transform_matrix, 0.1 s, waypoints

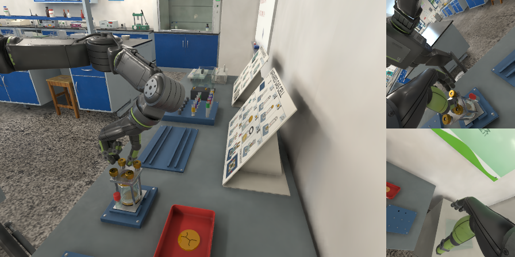R 501 -148 423, 0 0 -100, 100 0 0, 96, tips 15 -12 123, 21 106 124, 4 106 125, -13 107 122, -28 104 102. L 435 273 131, -7 -12 -99, 98 15 -9, 23, tips 16 -29 124, 24 -67 125, 6 -68 125, -10 -40 60, -22 -40 54. Base. Camera 787 -55 467, -38 79 -48, 90 44 1
right matrix: 0.000 1.000 -0.003 0.501 1.000 0.000 0.000 -0.148 0.000 -0.003 -1.000 0.423; gripper: 0.096; thumb: 0.015 -0.012 0.123; index: 0.021 0.106 0.124; middle: 0.004 0.106 0.125; ring: -0.013 0.107 0.122; little: -0.028 0.104 0.102
left matrix: -0.164 0.984 -0.069 0.435 0.980 0.155 -0.123 0.273 -0.110 -0.087 -0.990 0.131; gripper: 0.023; thumb: 0.016 -0.029 0.124; index: 0.024 -0.067 0.125; middle: 0.006 -0.068 0.125; ring: -0.010 -0.040 0.060; little: -0.022 -0.040 0.054
base: 0.000 0.000 0.000

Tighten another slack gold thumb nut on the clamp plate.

right matrix: 0.000 1.000 -0.002 0.502 1.000 0.000 0.001 -0.148 0.001 -0.002 -1.000 0.423
left matrix: -0.169 0.984 -0.065 0.436 0.980 0.160 -0.120 0.273 -0.108 -0.084 -0.991 0.132; gripper: 0.027; thumb: 0.015 -0.026 0.124; index: 0.024 -0.067 0.126; middle: 0.006 -0.067 0.126; ring: -0.010 -0.040 0.062; little: -0.022 -0.040 0.055
